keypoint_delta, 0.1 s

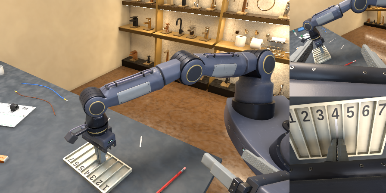R -143 562 543, 0 100 0, -77 0 63, 2. L 170 334 322, -46 9 88, 85 33 41, 110. Camera 1431, 0 51 86, 100 0 0

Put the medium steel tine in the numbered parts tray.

R500486500504500497497500503 L500500500500500500500500500
